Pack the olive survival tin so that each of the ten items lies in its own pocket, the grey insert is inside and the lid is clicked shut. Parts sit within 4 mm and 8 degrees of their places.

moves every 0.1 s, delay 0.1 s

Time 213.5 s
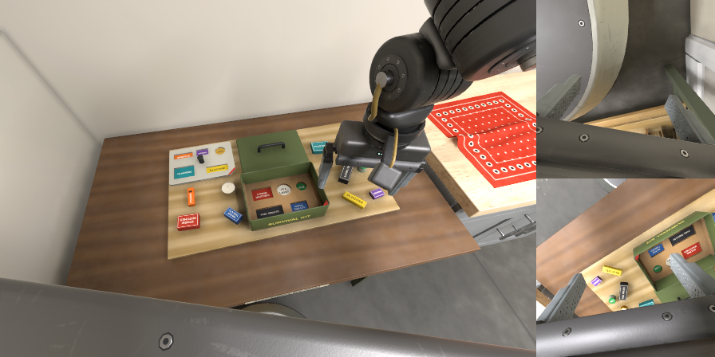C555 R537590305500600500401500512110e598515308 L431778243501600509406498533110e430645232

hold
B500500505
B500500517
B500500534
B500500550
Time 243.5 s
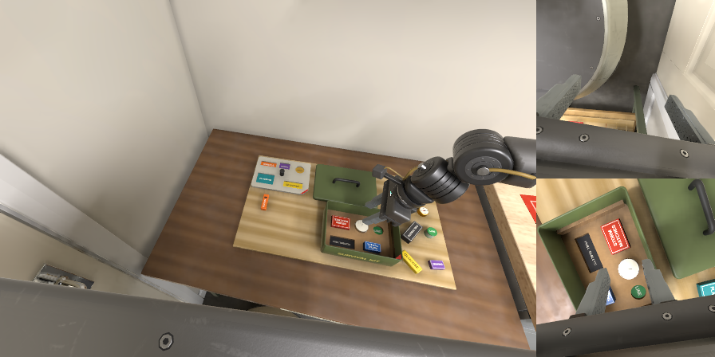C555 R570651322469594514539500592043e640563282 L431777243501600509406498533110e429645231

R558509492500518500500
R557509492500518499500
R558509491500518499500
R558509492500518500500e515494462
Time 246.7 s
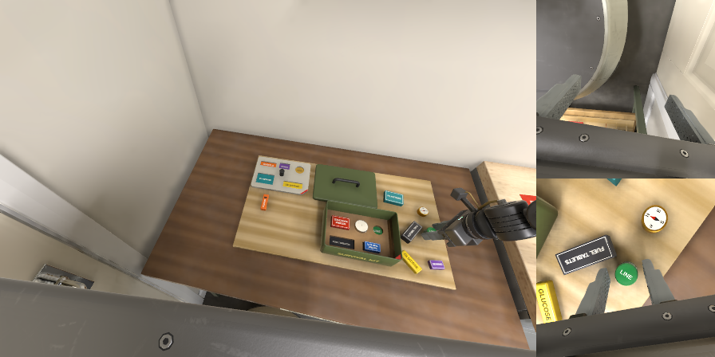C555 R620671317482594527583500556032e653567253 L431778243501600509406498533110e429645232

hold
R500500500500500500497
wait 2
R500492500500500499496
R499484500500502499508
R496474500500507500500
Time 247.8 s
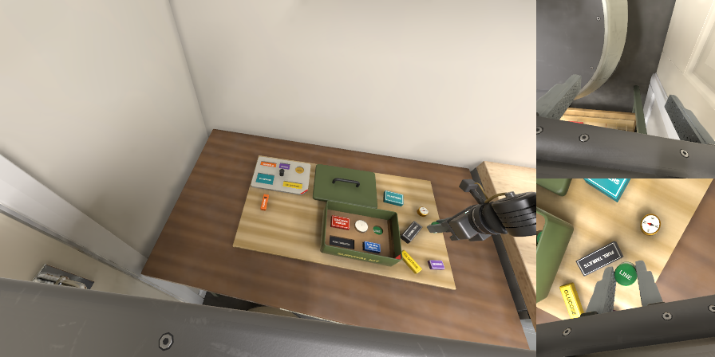C555 R617659317486594530590500543027e655563251 L431778243501600509406498533110e429645232

R463483499500520500500e493497525
R461490498500520500500e489501533
R459494497500520500500 Le500500499
R458497497500520500500
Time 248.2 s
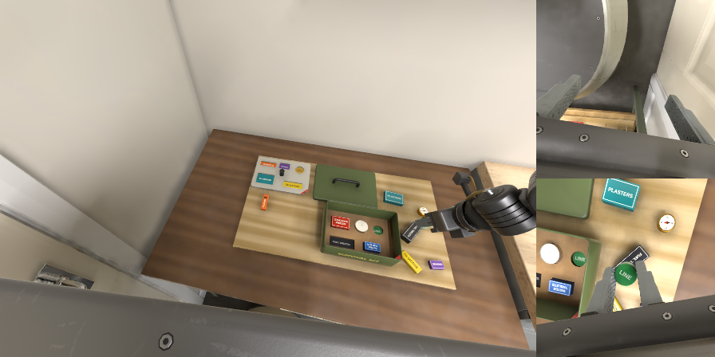C555 R604652316494595532598500519027e652562259 L431777243501600509406498533110e429645232

R458499498499520500500
R461501499499519500500
R465503499500517500500
R475506499500513500500e469502540
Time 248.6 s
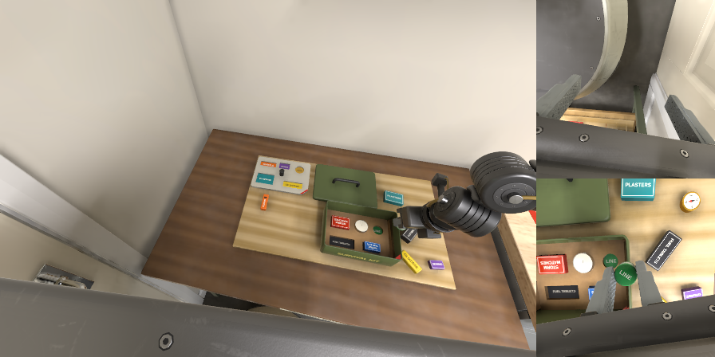C555 R588651316502595532600500493027e642564278 L431777243501600509406498533110e429645232

R485508499500509500500e478500527 Le500500500
R495505500500505500500
R499503500
R500500500
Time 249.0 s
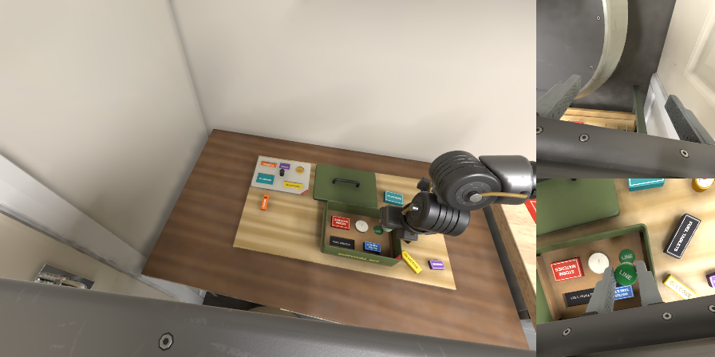C555 R581654315507595532598500480027e633564290 L431778243502600509406499533110e430645232

hold
hold
R501508503
R501517505
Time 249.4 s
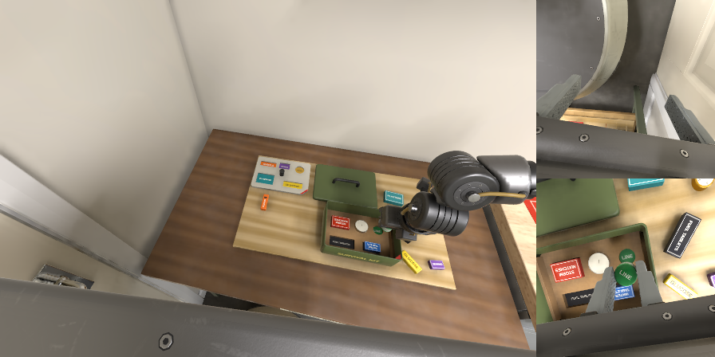C555 R581654315507595532598500480027e633564290 L431777243501600509406498533110e430645232

R502527508
R502530510
R502527508
R501520504
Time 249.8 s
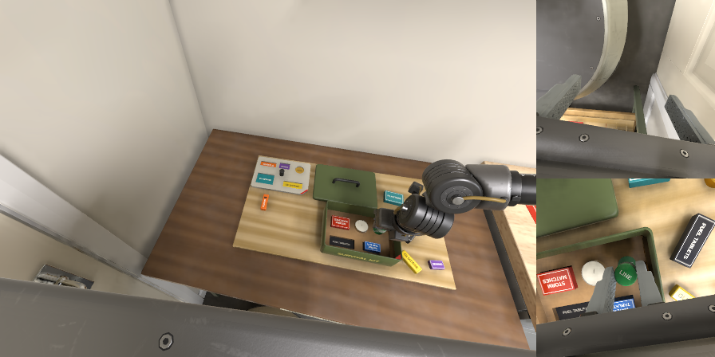C555 R582664319507595531598500480027e633571289 L431777243501600509406498533110e429645232

R500513501
R500510499
R500506500
hold
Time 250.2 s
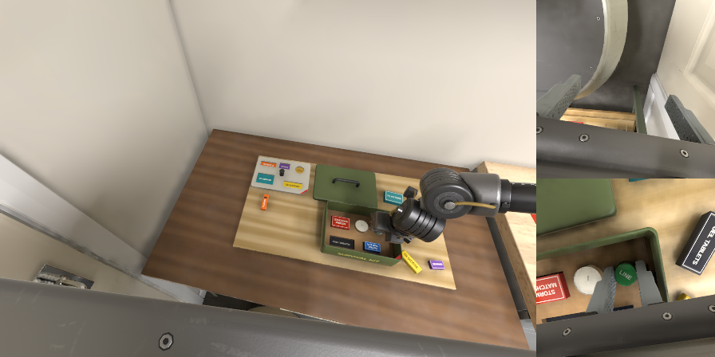C555 R582669319507595532598500480027e633576287 L431777243501600509406498533110e430645232

hold
hold
R499500499500500500510
R500500499500500500505
R500500500
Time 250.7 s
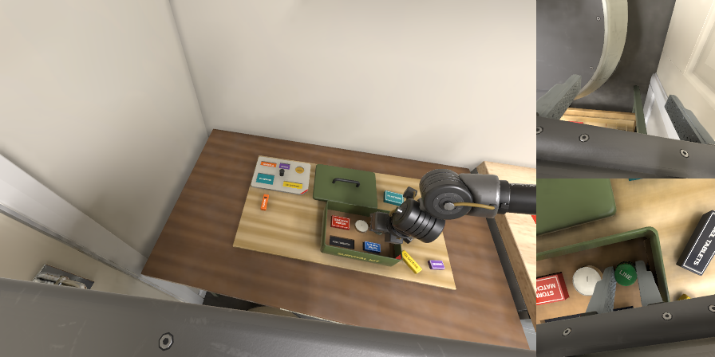C555 R582669319507595532598500480027e633576287 L431777243501600509406498533110e430645232

hold
hold
hold
R500498500
R499492498
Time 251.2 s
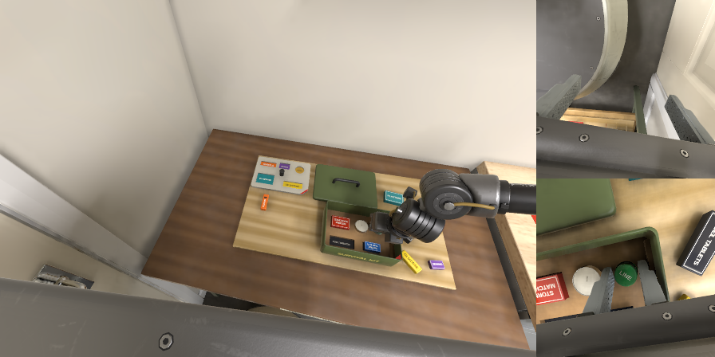C555 R582669319507595532598500480032e633576287 L431777243501600509406498533110e430645232

R499483497
R499469495e501477507
R500459494499501500500
R506458493499506500500e501464509
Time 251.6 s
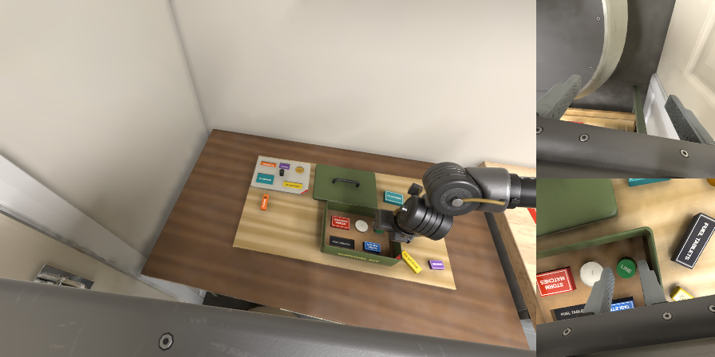C555 R581662318506595532598500480032e633572288 L431778243501600509406498533110e429645232

R515465493499511500512e502464504
R525477494500516500500e506469497
R531488496500519500500
R534499497499520500500
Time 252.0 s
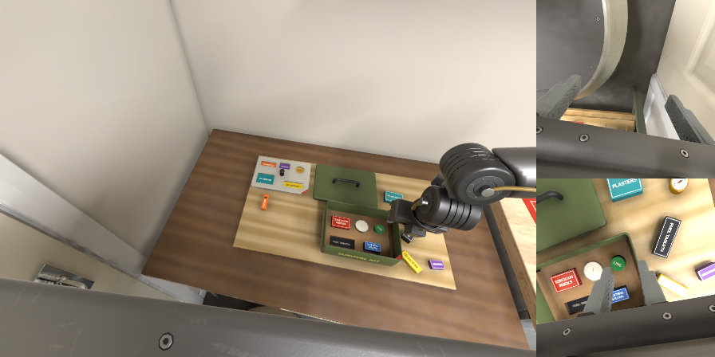C555 R588649316511595530594501465039e635559289 L431778243501600509406498533110e430645232

R533506498499520500500
R530514499500520499500
R526520500500520499500
R519524501500519500500
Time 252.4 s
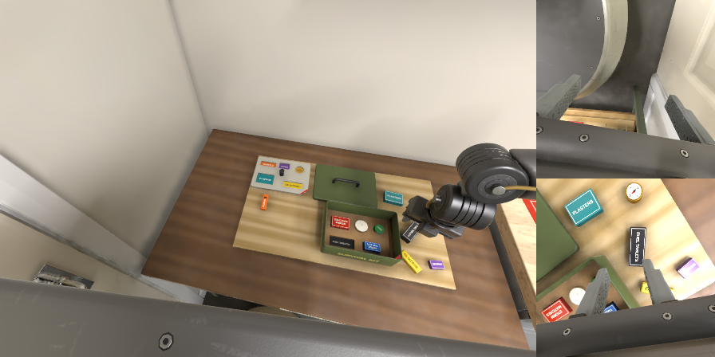C555 R600652315518595526581500442044e639558284 L431777243501600509406498533110e429645232

R513525501500517500500
R507520501500513500500
R504514501500509500500
R501507501
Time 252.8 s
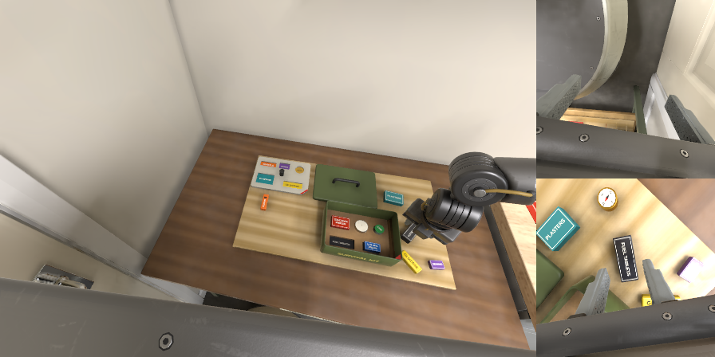C555 R604661315523595521568500426044e638563284 L431777243501600509406498533110e429645232

hold
hold
hold
R502506501
R503512503
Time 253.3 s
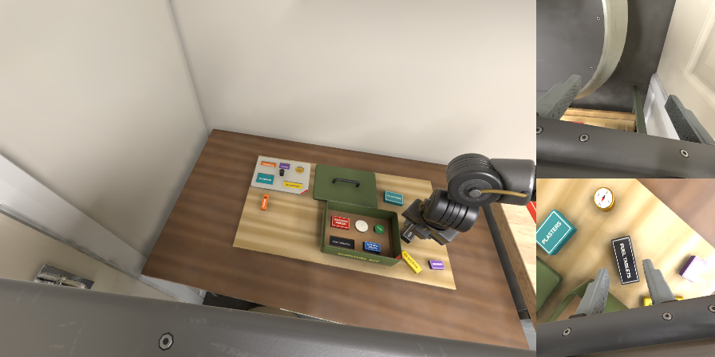C555 R605662316524595521566500425044e638564285 L431777243501600509406498533110e429645232

R505518504
R505519505
R504516503
R502509502
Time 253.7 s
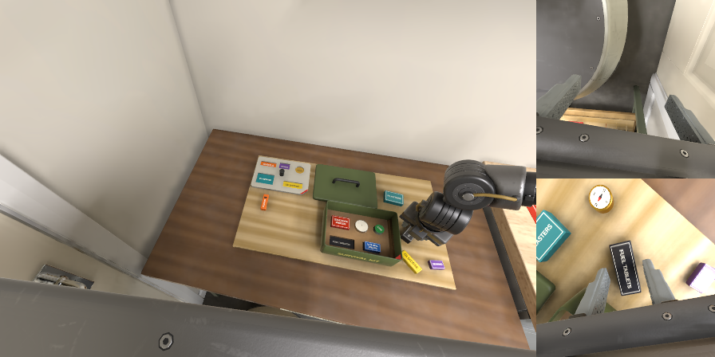C555 R606669317524595521566500425044e638568284 L431777243501600509406498533110e429645232

R501504501
hold
R500500500
R500500500500500500482
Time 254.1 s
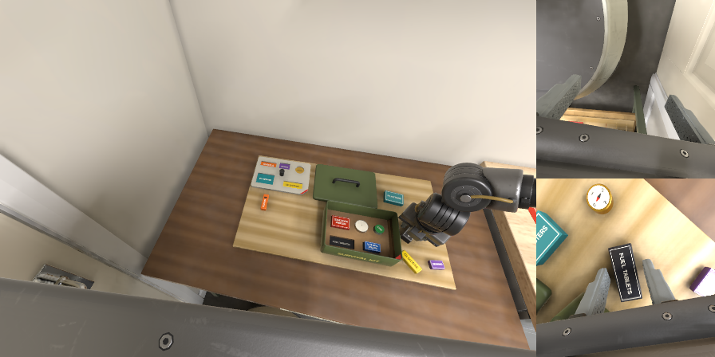C555 R607671318524595521566500425044e638569283 L431777243501600509406498533110e430645232

hold
hold
hold
R499499499500500500497
hold
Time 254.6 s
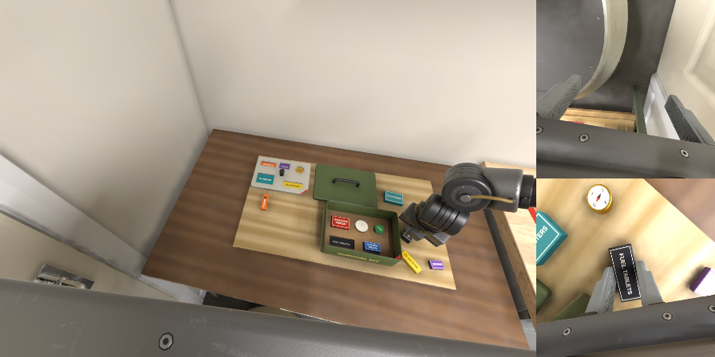C555 R607671318524595521566500425027e638569283 L431777243501600509406498533110e430645232

hold
hold
R500493500500499500500
R500486501500496500500e502488500
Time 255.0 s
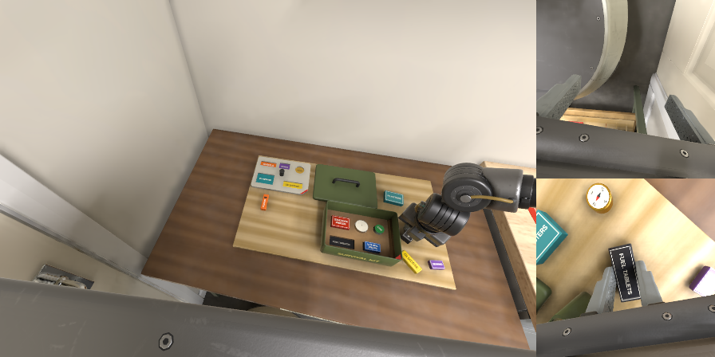C555 R607670317524595521566500425027e637569283 L431777243501600509406498533110e430645232

R498481501500490500500
R497481500500484499500
R495481500500480500500
R494480500500479500500
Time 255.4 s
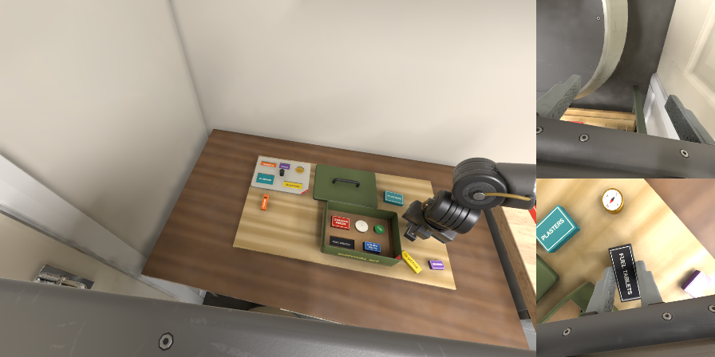C555 R606664318521595524576500435027e639565282 L431778243501600509406498533110e430645232

R492480500500478500500
R490481500500478500500
R487483499500478500500
R485485498500479500500
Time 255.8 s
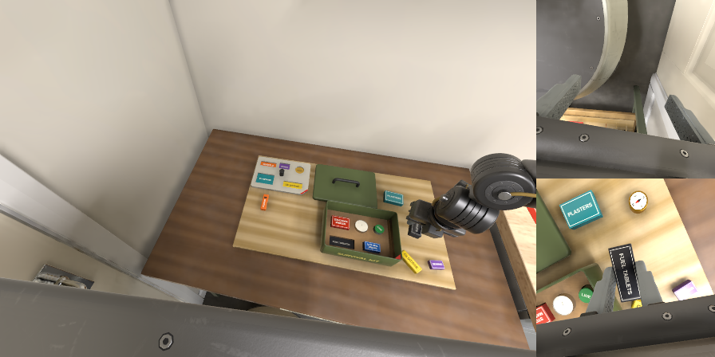C555 R603656318513595529591500459027e643561277 L431778243501600509406498533110e430645232

R483486498500478500500
R482488498500478500500
R481490497500478500500
R480492497500479500500e502495500
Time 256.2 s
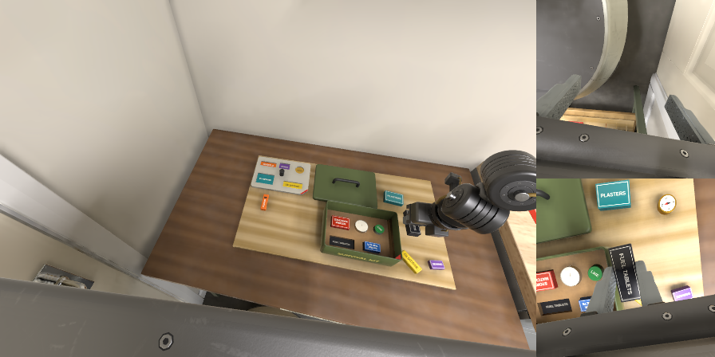C555 R596651317505595532599499488027e645558275 L431778243501600509406498533110e430645232

R479494496500478501500e499496499
R478495497500478501500
R478497496500478500500
R478498496500478500500
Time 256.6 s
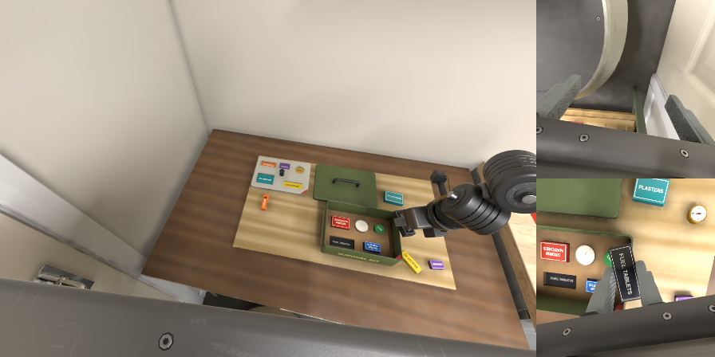C555 R587649315494595531598500520027e645557275 L431777243501600509406498533110e429645232

R478499496500479500500
R478500496500479501500
R478500495500478500500
R478501495500478500500
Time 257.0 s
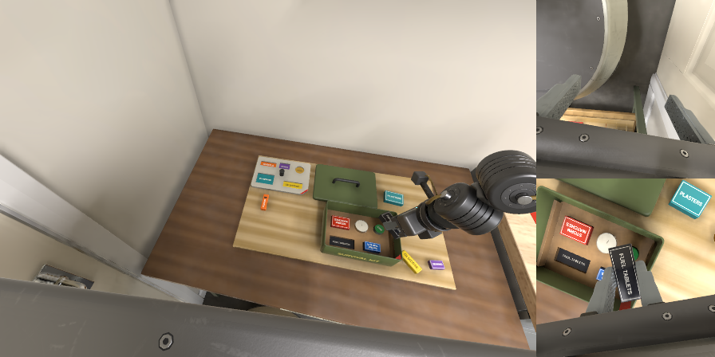C555 R579649314485595528588500547027e644559277 L431777243501600509406498533110e429645232

R478501496500478500500
R478501496500478501500
R479501495500478500500e492500511
R479501495500479500500
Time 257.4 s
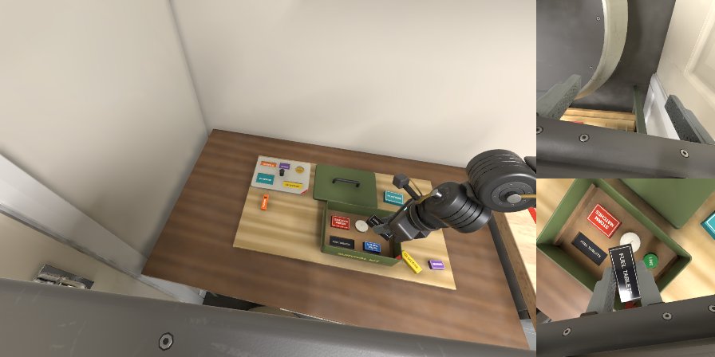C555 R571649312478595523571500570027e642560280 L431777243501600509406498533110e429645232

R479502495500479500500
R478502495500478500500
R479503495499478500500
R480504495500478500500
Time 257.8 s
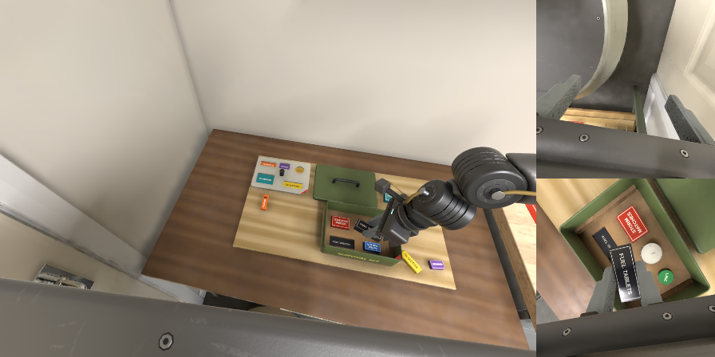C555 R564650310473595517551499586027e639560284 L431777243501600509406498533110e430645232

R481506496500479500500
R483506496500481501500
R487506497500485500500
R493506498500490500500
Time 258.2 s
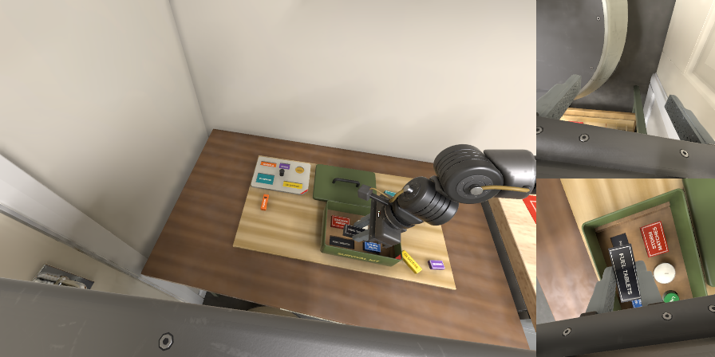C555 R557652309469595509527500596027e634562289 L431777243501600509406498533110e430645232

R497504499500495500500
hold
hold
R500499500500500500500
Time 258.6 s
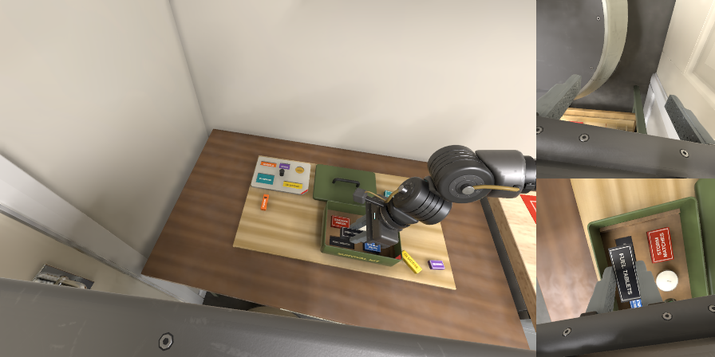C555 R555654308469595507520500598027e632564291 L431777243501600509406498533110e430645232

hold
R498504500
R496512500e495506504
R494521501
R491529502
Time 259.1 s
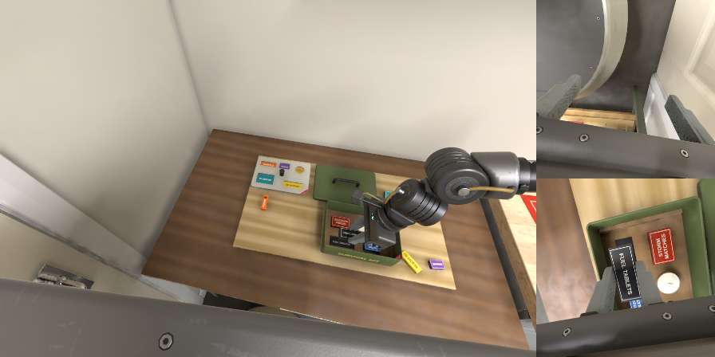C555 R555656308469595506520500598027e632565291 L431777243501600509406498533110e430645232

R491530502
R494524501
R498516501
R500512500
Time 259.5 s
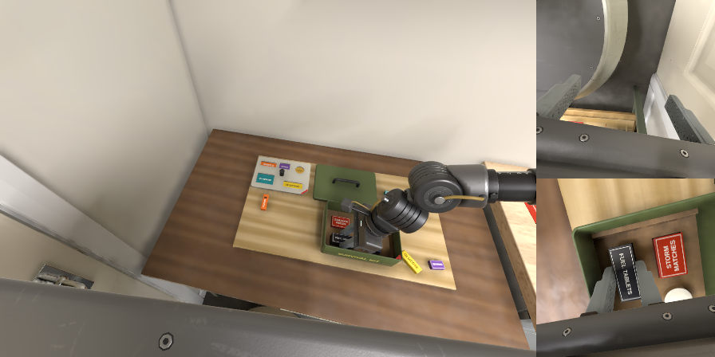C555 R552666309469595506520500598027e628572293 L431777243501600509406498533110e430645232

R500509500
R500504500
hold
hold
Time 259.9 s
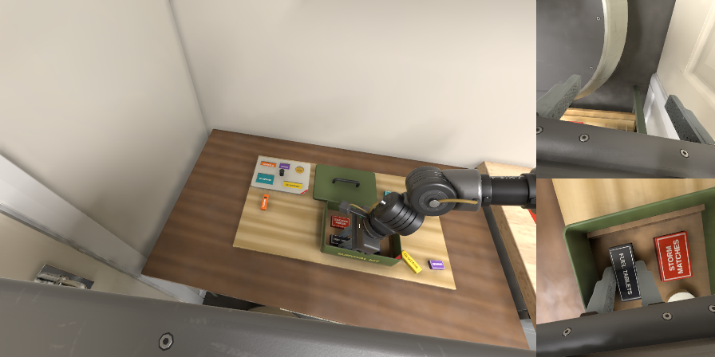C555 R552669309469595506520500598027e627575293 L431777243501600509406498533110e430645232

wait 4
R500500499
hold
hold
hold
R500500500500500500512
hold
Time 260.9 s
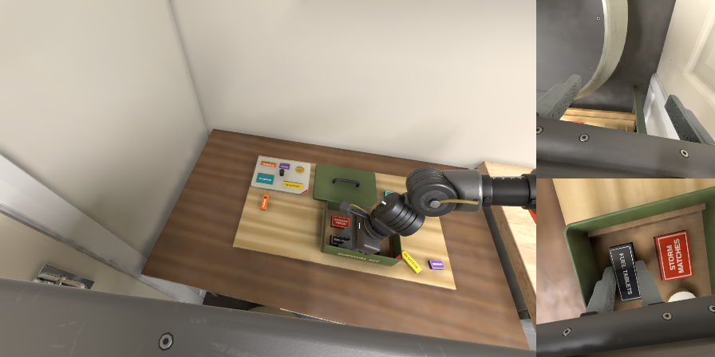C555 R552669309469595507520500598027e628575293 L431777243501600509406498533110e430645232

hold
hold
R501498500
R502491500
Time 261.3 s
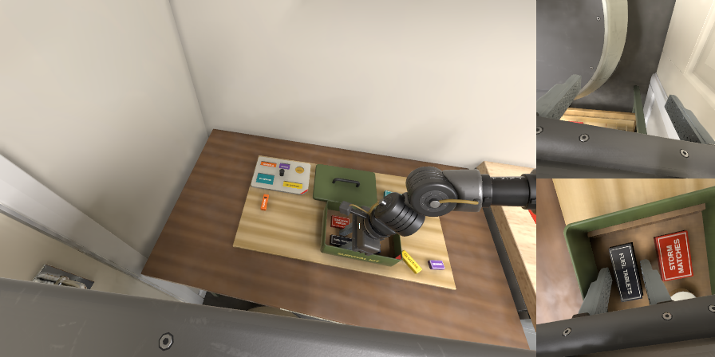C555 R552669309469595507520500598039e628575293 L431777243501600509406498533110e430645232

R502482501
R498470507500502500500
R493464515500505500494
R484468527500511500500e486477519
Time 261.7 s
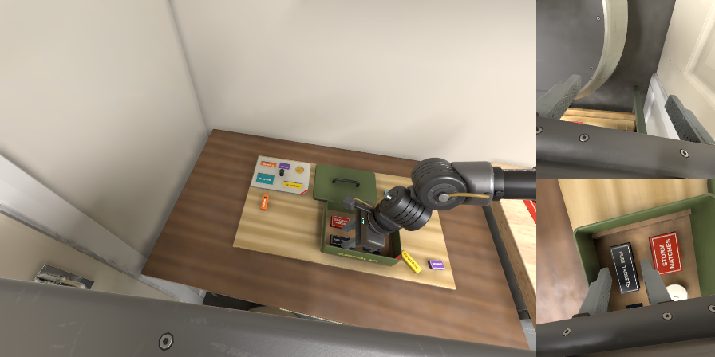C555 R551660312469595508523500597039e628568294 L431777243501600509406498533110e429645232

R477479535500517500500e476483525
R471489541500520501500
R470495542500521501500
R470499541500521501500
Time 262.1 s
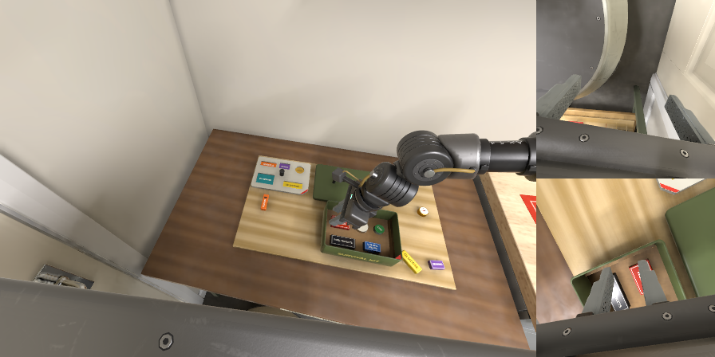C555 R542654326471594515545500589033e618564303 L431778243501600509406499533110e430645232

R470501540501521500500
R470503541501521500500
R470503541501521500500
R470503541501521501500
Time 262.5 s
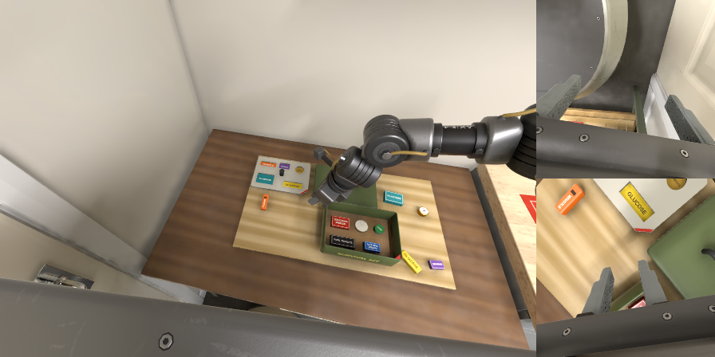C555 R531655341476594522568500573033e603566312 L431777243501600509406498533110e430645232

R470503541501521501500
R470503540501521500500
R471504540501520500500
R472506538501520500500
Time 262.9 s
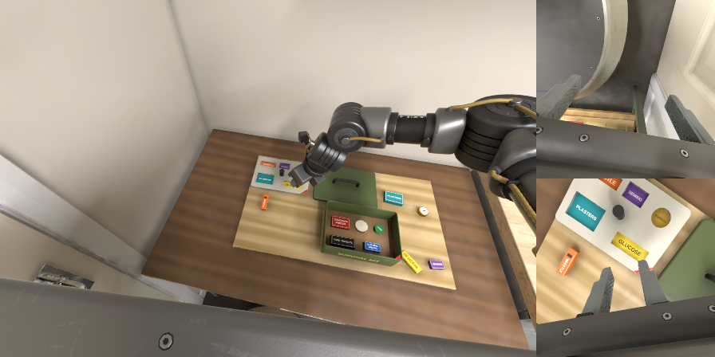C555 R519656357482594529585500552033e585569317 L431777243501600509406498533110e429645232

R475508535502518500500
R482510526502514500500
R490510516501510500500
R497507508
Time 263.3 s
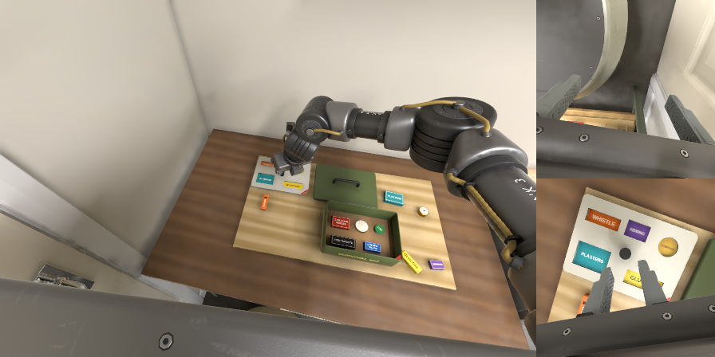C555 R512660367488594533594500534033e572572319 L431778243502600509406499533110e430645232

hold
hold
hold
R499507502
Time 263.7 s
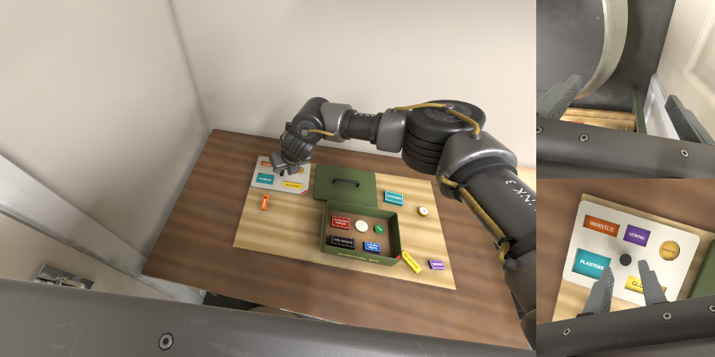C555 R511660368489594533595500533033e570573319 L431777243501600509406498533110e430645232

R498515505
R498522507
R498522508
R498517506
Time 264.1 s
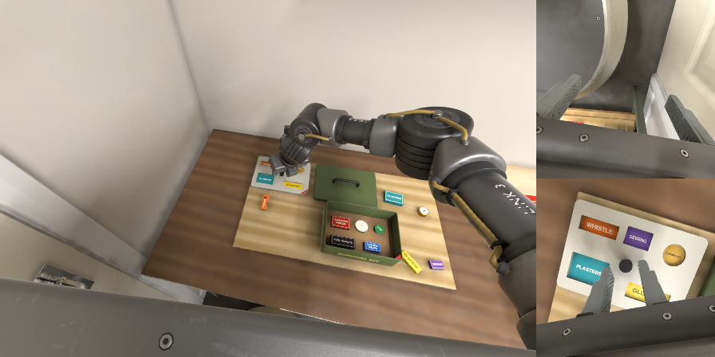C555 R511666370489594533595500533033e568576318 L431777243501600509406498533110e430645232

R498511504501500500500
hold
hold
hold
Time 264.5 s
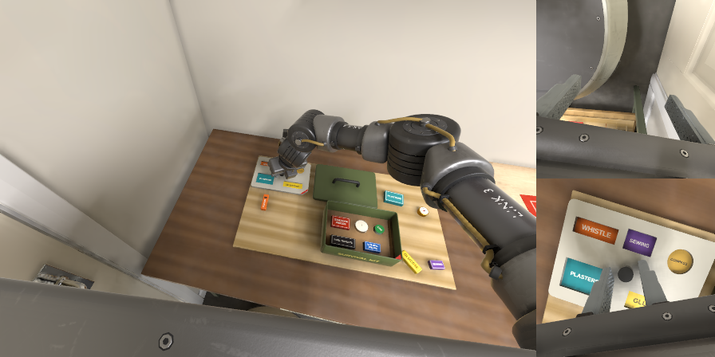C555 R510670372489593534595500533033e565579317 L431777243501600509406498533110e430645232

R501500500500500500480
hold
R500500500
hold
hold
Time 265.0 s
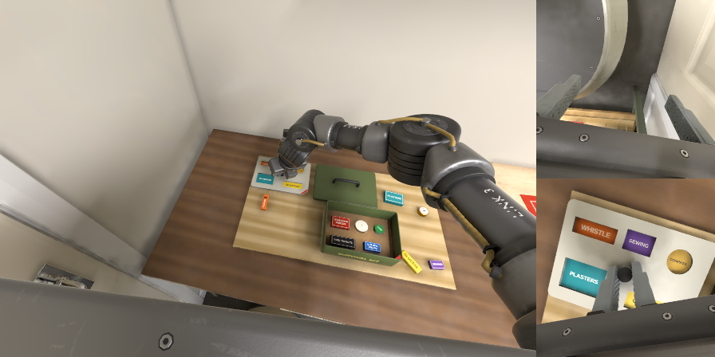C555 R510670372489593534595500533017e565579317 L431777243501600509406498533110e430645232

R500500500500500500493
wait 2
R500491499
R501481498
R506467492
R513460483
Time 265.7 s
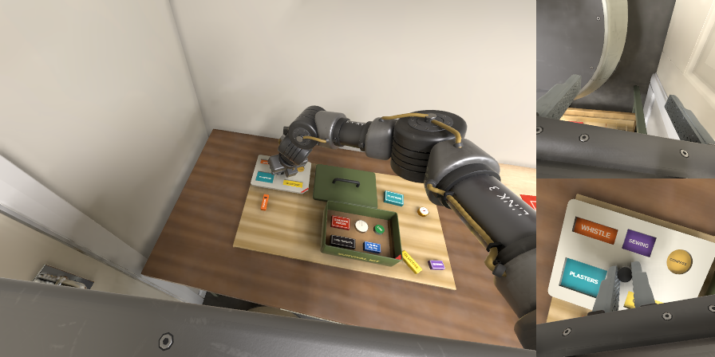C555 R511666371489593534595500533017e566577318 L431778243501600509406499533110e430645232

R522460471e540474502
R529467462e546478498
R533477456e547485494
R535484453e545490491
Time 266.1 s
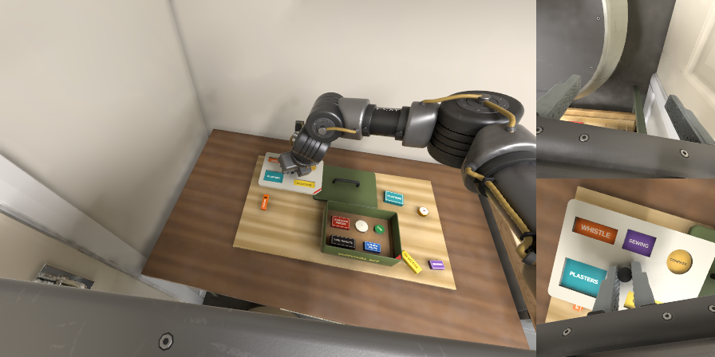C555 R519652360489593534595500533017e580568319 L431778243501600509406498533110e430645232

R536489452e543492489
R536491451
R536492451500501500500
R537493451
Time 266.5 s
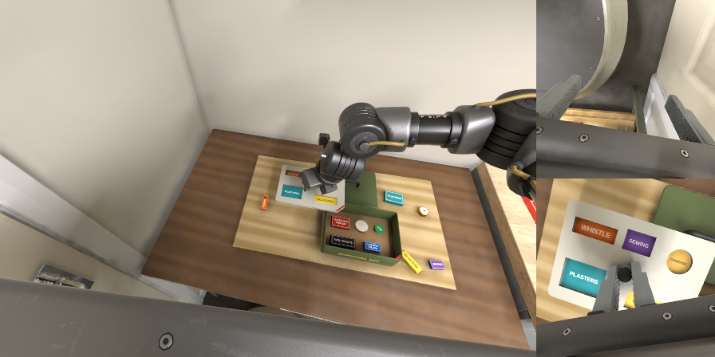C555 R534647340489593535595500532017e600564313 L431777243501600509406498533110e429645231

R537494451e530484486
R536494451e528481487
R534493453
R531494457e523487487
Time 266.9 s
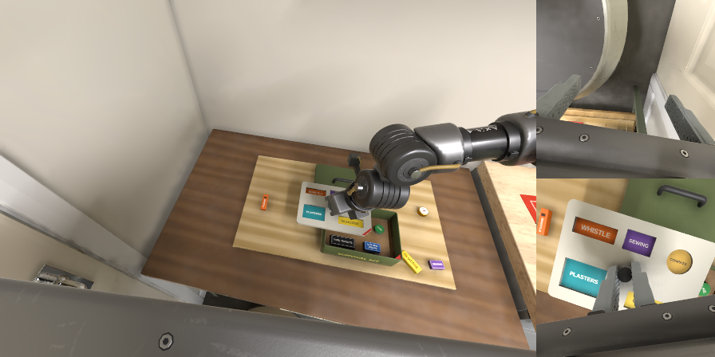C555 R546645324488593535595500532017e609560309 L431777243501600509406498533110e429645232

R526495466e515484492 Le500500501
R518497477e509487494
R509498488e504494498 Le501499504
hold
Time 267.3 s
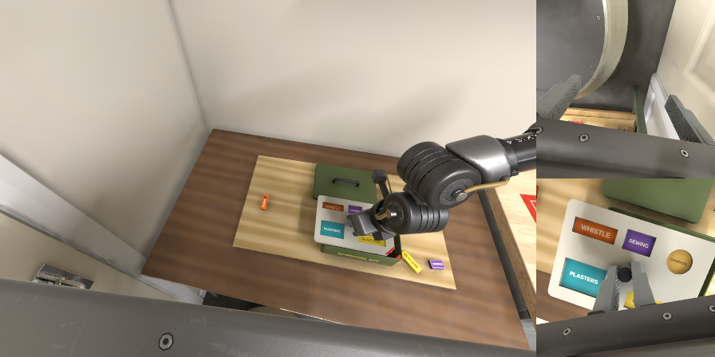C555 R555642312489593535595500532017e616555305 L431777243501600509406498533110e429644231

hold
hold
R500500500500500500500
R503502501
